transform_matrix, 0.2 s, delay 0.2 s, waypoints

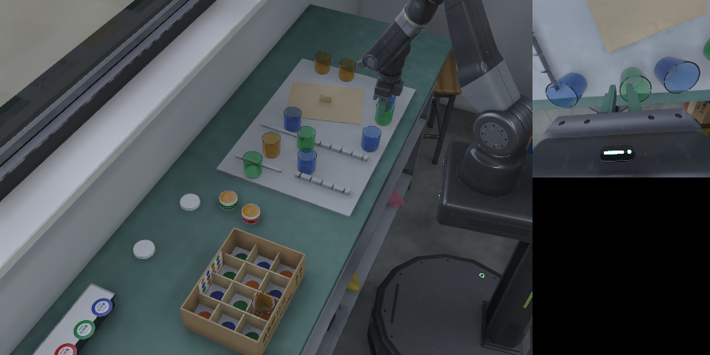R 369 -252 892, 0 1 -100, -17 -99 -1, 18. Base. Camera 310 1194 2066, 20 -66 -72, -96 -28 -1
matrix: 0.986 -0.168 -0.002 0.369 -0.168 -0.986 0.006 -0.252 -0.003 -0.005 -1.000 0.892; gripper: 0.018
base: 0.000 0.000 0.000

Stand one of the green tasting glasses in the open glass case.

matrix: 0.986 -0.169 0.003 0.369 -0.169 -0.986 0.013 -0.252 0.001 -0.013 -1.000 0.891; gripper: 0.000
